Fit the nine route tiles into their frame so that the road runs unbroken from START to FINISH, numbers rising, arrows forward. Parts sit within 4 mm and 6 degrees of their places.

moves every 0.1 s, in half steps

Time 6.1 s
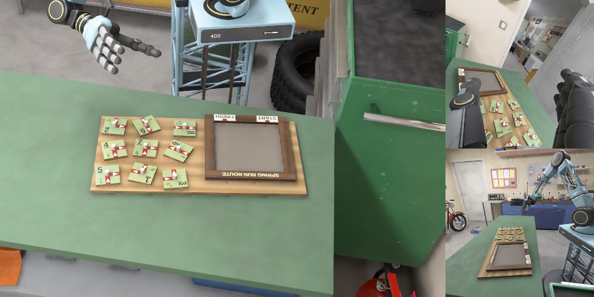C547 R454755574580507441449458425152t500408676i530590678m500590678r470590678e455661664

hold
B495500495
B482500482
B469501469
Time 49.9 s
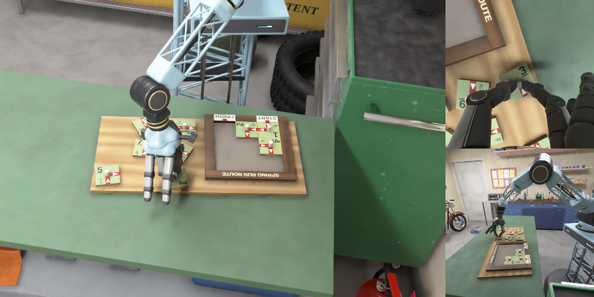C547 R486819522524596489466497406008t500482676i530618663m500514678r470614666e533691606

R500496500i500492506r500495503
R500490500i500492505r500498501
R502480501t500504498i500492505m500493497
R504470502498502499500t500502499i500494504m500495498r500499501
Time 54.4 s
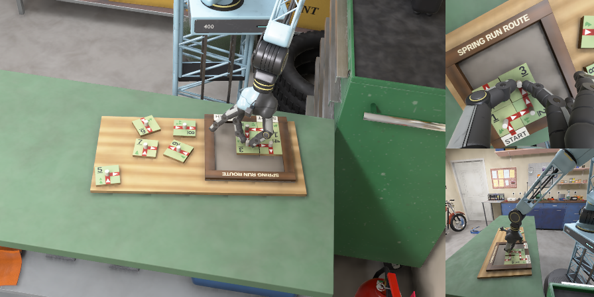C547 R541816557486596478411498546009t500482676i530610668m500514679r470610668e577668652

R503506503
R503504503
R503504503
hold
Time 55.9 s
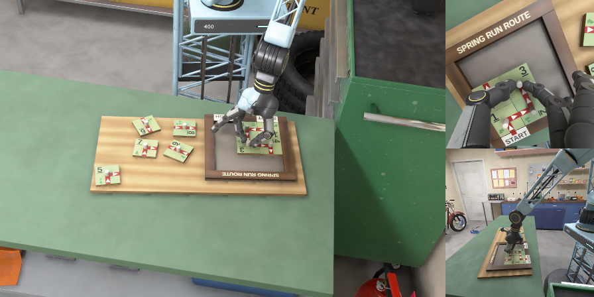C547 R542817558486597478411498546011t500481675i530608669m500515679r470607670e578668652

R496478498t500496500m500503500
R479476493500504500500t500493500i500506496m500508500r500506496
R457478484500510500500t500492500i500511493m500509499r500511492
R425486473500516500500t500495500i500512491r500513491
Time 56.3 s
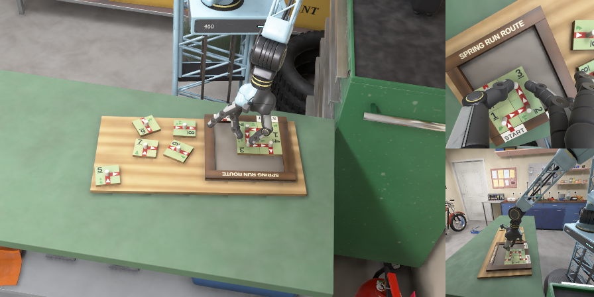C547 R538812556485596478413498549023t500475676i530614666m500521678r470612666e576667653

R398494464500522500500i500510492m500504500r500511492
R378498456499526502500r500507494
R371500451499526502500i500503497
R369500450499526502500i500503497r500502498
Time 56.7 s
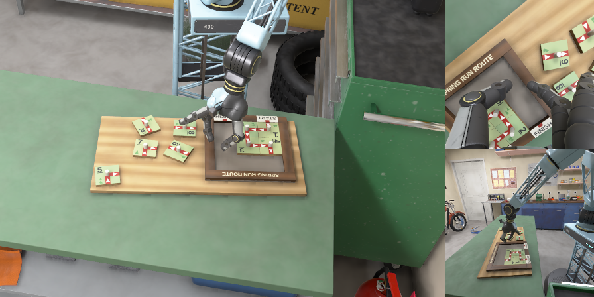C547 R514811548481596481423497563029t500473676i530619662m500525678r470621660e570671641

R367500451500528500500i500503497r500505496
R367498451499528502500i500507494
R367498451499528502500r500503497
R367498451499528502500
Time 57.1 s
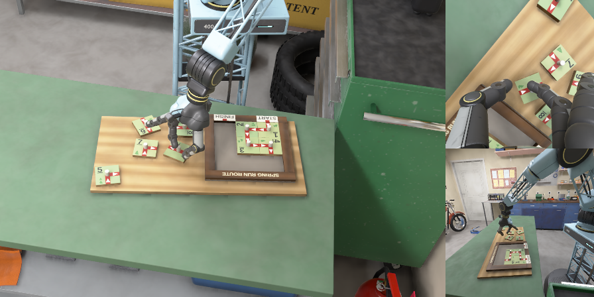C547 R487811538477596486437497577029t500473676i530621660m500525678r470625657e561680625

R367500451499528502500
R367500451499528502500
R368500452499528502500
R374498454497526501500
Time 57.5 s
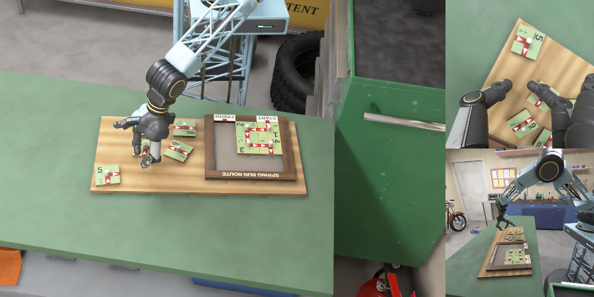C547 R459811528474596491454496589029t500473676i530624657m500525678r470625657e548692610

R383500458497524503500e437560443
R412500468499518502500e450550458
R442504478499512502500e464536472
R470504490e482518486
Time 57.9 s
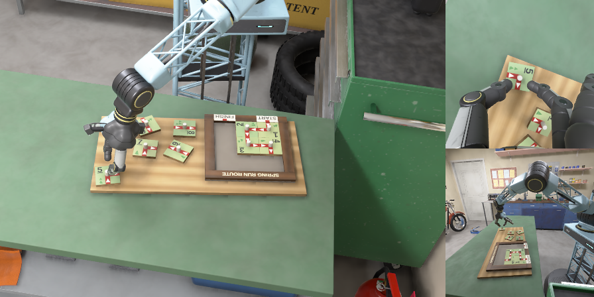C547 R440812522473596495467496594029t500473676i530624657m500525678r470625657e537702600

R488506497
R500506500
R502504501
hold
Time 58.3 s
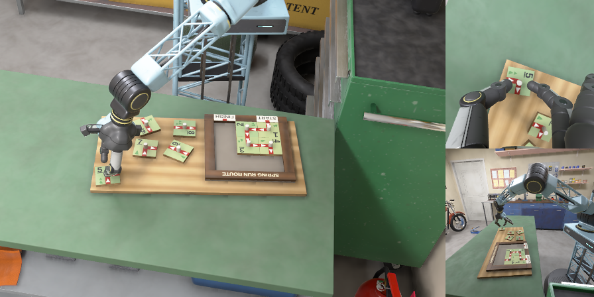C547 R438813521472596494467496594029t500473676i530624657m500525678r470625657e536703599

hold
hold
R500500500
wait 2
R500508500t500503500m500496500
R500518500t500504500m500495500
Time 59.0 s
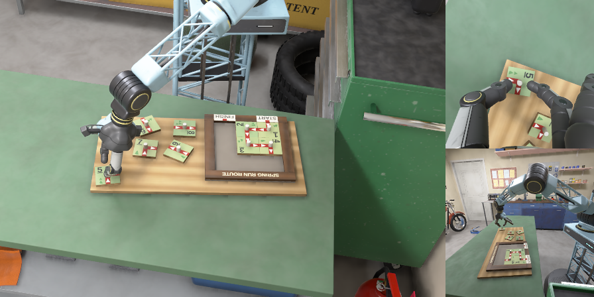C547 R438814521472596494467496594027t500474676i530624657m500524678r470625657e536704599

R500526500500502500500t500504500m500495500
R500528500t500504500m500495500
R502522501t500504500m500495500
R502514501t500504500m500495500
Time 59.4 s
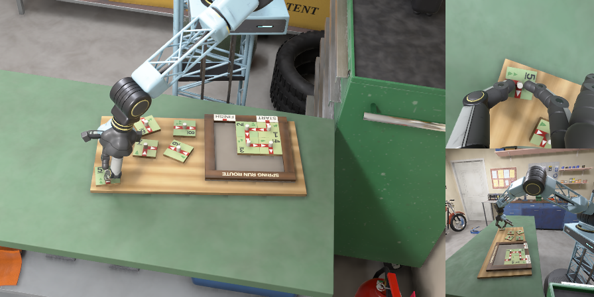C547 R438819521472596494468496595016t500479676i530624657m500518678r470625657e536706598

R500506500t500504500m500495500
Rt500504501m500494500
Rt500504500m500500499
Rt500504500m500500499
Rt500505500
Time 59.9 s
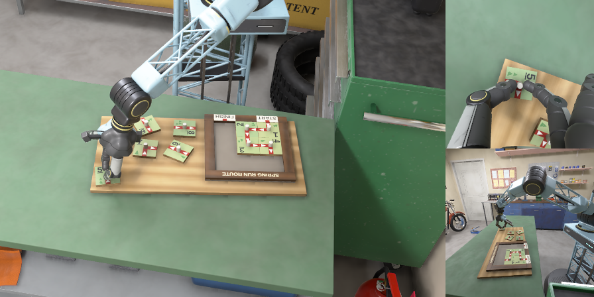C547 R438819521472596494468497595011t500483676i530624657m500517678r470625657e536706598

Rt500505500
R502500501t500501499m500495498r500499501
Rt500503498i500497503m500490497r500494505
R499498502t500504498i500492507m500489496r500493506
R499492502t500505498i500491508r500492506
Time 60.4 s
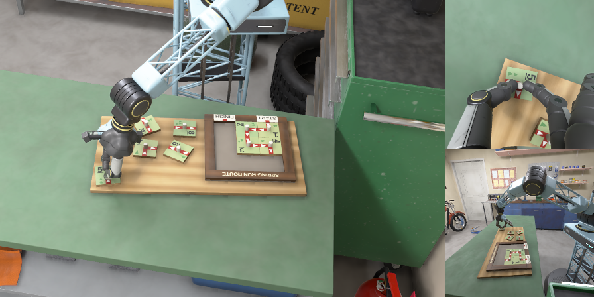C547 R438819521472596494468496595008t500484676i530622660m500516678r470620661e536706598

R500480500t500504499i500491507m500494498r500492506
R504468500500498500500t500502499i500495504m500496499r500492506
R516460502500488500500i500499501r500493505
R532458507500476500500
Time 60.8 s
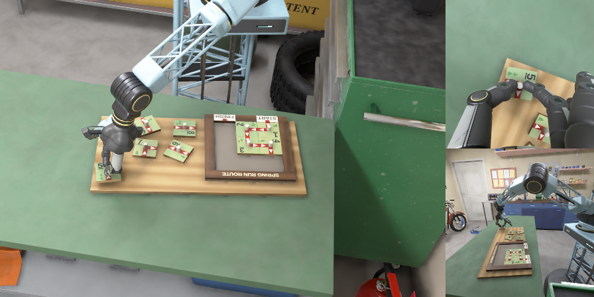C547 R440813521472596493465496594009t500484676i530614666m500516678r470611667e537702600

R556466512502460501500t500503499i500502499
R578476515502446501500
R593488517502436501500t500504499i500500499m500494498r500498501
R598494519502430501500t500505498i500499501m500493497r500496502
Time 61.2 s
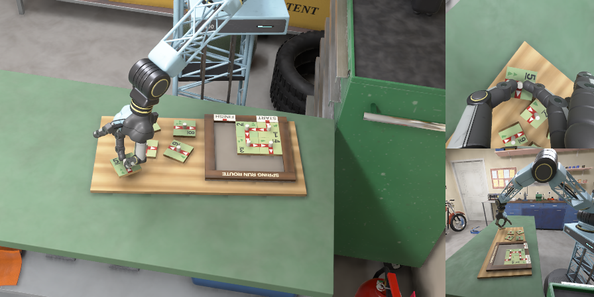C547 R454808524476596485434495575009t500484676i530614666m500516678r470609669e541688611

R600498520504428502500i500498501m500492497r500494504
R600498520504428502500t500506498i500499501m500491497r500492504
R601500518502430501500i500498501r500492504
R598500519503430499500r500494503
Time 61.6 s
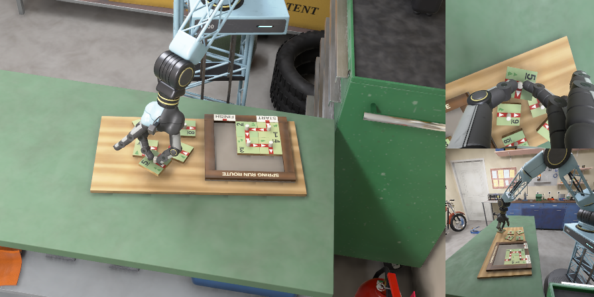C547 R475808527484596476406493532008t500484676i530609670m500515678r470600673e539674623

R598500519503428499500r500495502
R599498517502428501500t500505498i500502499r500496502
R599498517500428500500e472468536
R599498517500428500500e472474530
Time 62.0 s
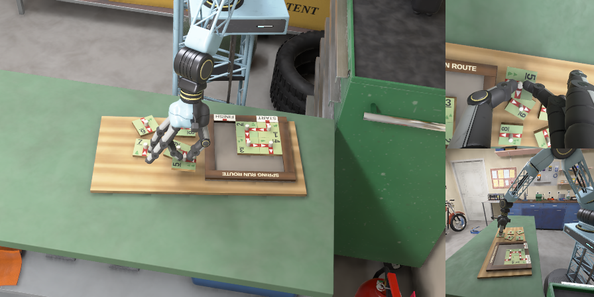C547 R496808530497596472402492481008t500484676i530605672m500515678r470596676e533665631

R597500517500430500500e469478522
R598498515500430500500
R599500517500428500500
R599500517500428500500
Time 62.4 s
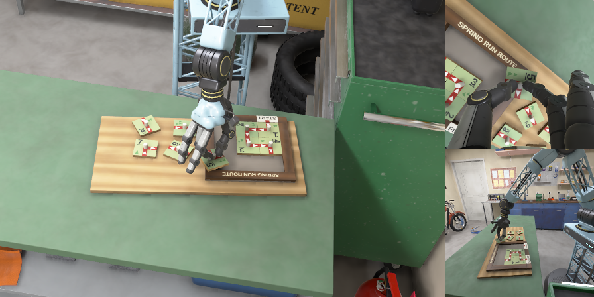C547 R517808534510596474424490436008t500484676i530607671m500515678r470595676e528661635

R598500515500428500500
R599500513500428500500
R600500515498428499500
R597500517498430499500
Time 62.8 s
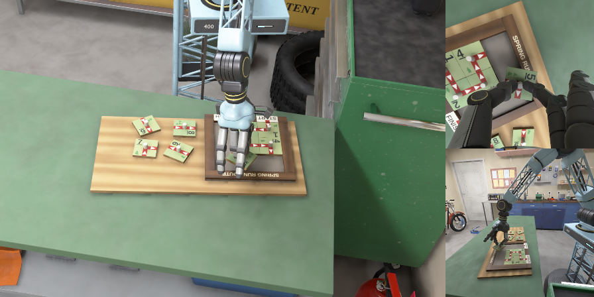C547 R538808537521596481466489406008t500484676i530607671m500515678r470595676e525661635

R593500515498432499500
R586502512500438500500
R568504509501452498500
R545504506501468498500
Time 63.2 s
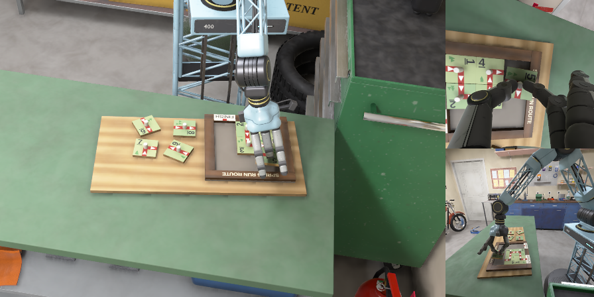C547 R556808540527596491509488401008t500484676i530607671m500515678r470595676e525664632

R522508505501484498500
R508514501
R500518500m500493497
R498518499t500503499i500503497m500496499r500504498
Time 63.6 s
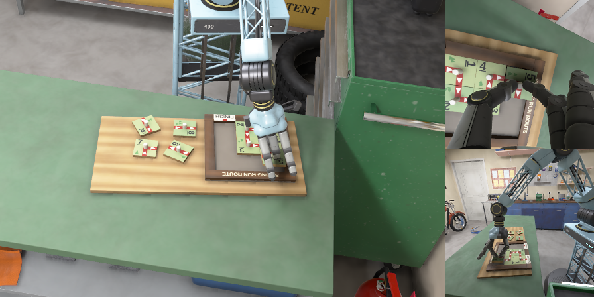C547 R559811540528596494517489402008t500484676i530607671m500515678r470595676e525665630

R500512500498500499500t500502499i500506496r500509496
R500506500i500507495r500511494
R500502500i500508494r500510495
hold
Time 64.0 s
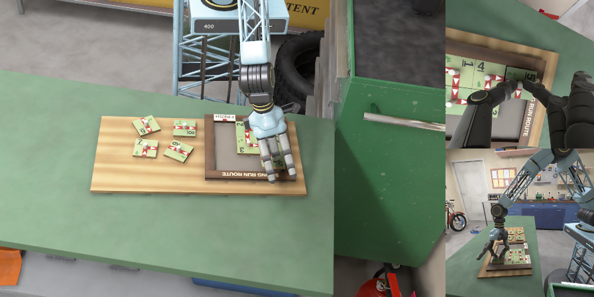C547 R559812540528596493517488402009t500484676i530611668m500516678r470605671e525666629

Ri500505496r500504497
hold
hold
R499506502
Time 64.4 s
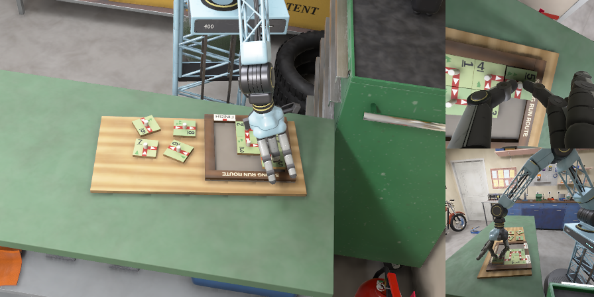C547 R559812540528596493517488402009t500483676i530611668m500516678r470609668e525666629

R497510503502502501500
R497514503
R499512502
R501508503
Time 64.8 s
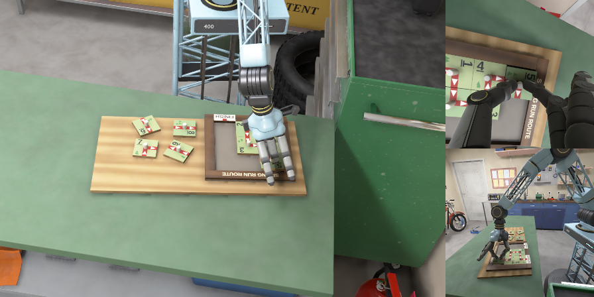C547 R559815541528596493516489402009t500483676i530612668m500516678r470609668e525667628

R500504504501500498500
R499506502507500499500
R499510497513500499500
R500510494514500502500
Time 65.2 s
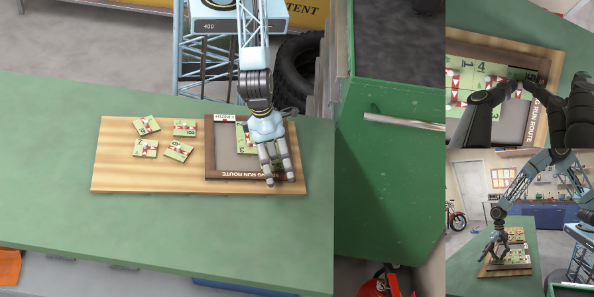C547 R559816541529596498516493401009t500484676i530612668m500516678r470609668e525669625

R504508495510500502500
R505506498
hold
R500504500
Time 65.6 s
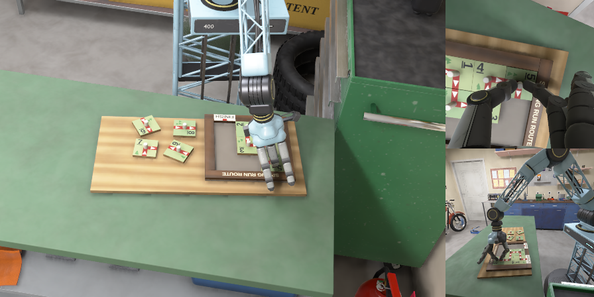C547 R559818540528596502516498401009t500484675i530612668m500516678r470609668e526671623

hold
Rt500504499i500503497m500494498r500499501
Ri500502498m500493497r500497503
Rt500505499i500501499m500492497r500495503
Rt500505498i500501499m500491496r500492505
Rt500504499i500502499m500493498r500495503
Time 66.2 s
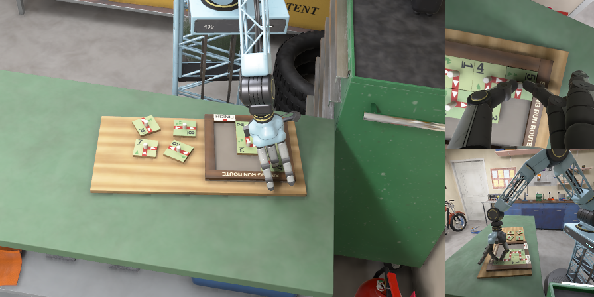C547 R559818540528596502516498401008t500484676i530608670m500516678r470604671e526671623

R500502500t500501499i500502499m500498499r500502499
R500500500t500499500m500501500r500505497
R500496500r500505497
R500492500t500499500m500501500
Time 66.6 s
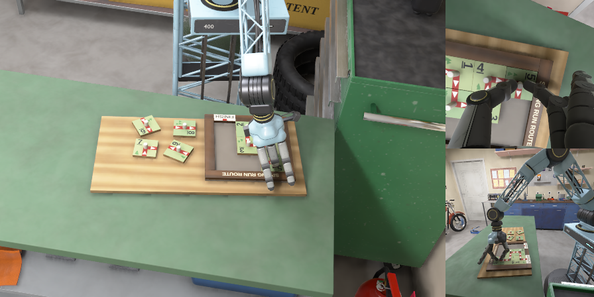C547 R559817540528596502516498401011t500483675i530609669m500517678r470606670e526671623

R498484499t500498500m500501500
R495476502t500496500m500503500
R480474507500502500500t500492500i500505497m500506500r500506496
R460478514t500491500i500510493m500507500r500511492
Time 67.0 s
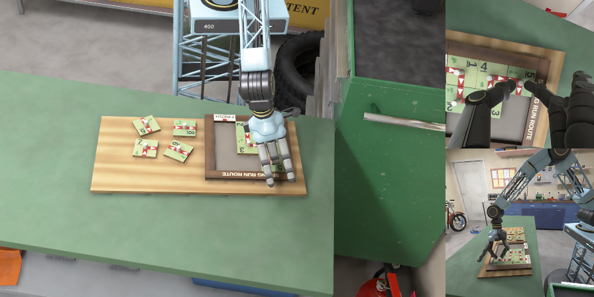C547 R558813541528596502515497401017t500480676i530610669m500520678r470608669e526669626

R427486524500504500500i500508494r500513490e473478523
R401494535500508500500i500507495r500511492e461476527
R383498542500510500500i500507494r500508494e451476529
R374500543500510500500i500506495
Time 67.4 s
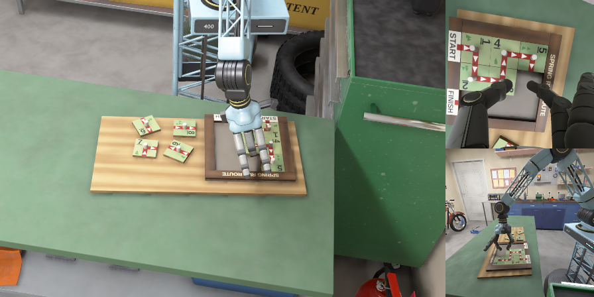C547 R539811547528596500510497401029t500473676i530619662m500525678r470623658e518664632

R371500544502508501500
R373500545502508501500i500504496
R373500545502508501500
R373500545502510501500
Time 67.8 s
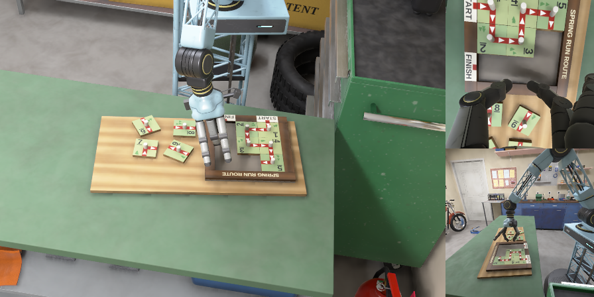C547 R513811557528596499504497400029t500473676i530624658m500525678r470624657e506660637

R374500543500510500500
R374502543500510500500r500500499
R371500544502508501500
R373500545502508501500r500501499
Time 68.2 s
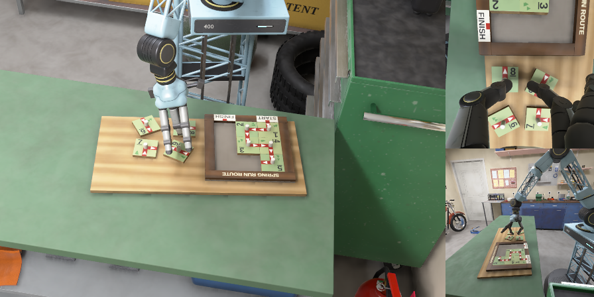C547 R486811566528596497497497400029t500473676i530625657m500525678r470622660e495659642

R381500541501508503500r500505496
R389500538501508503500r500505496
R414502529499506502500r500503497
R444504520500504500500
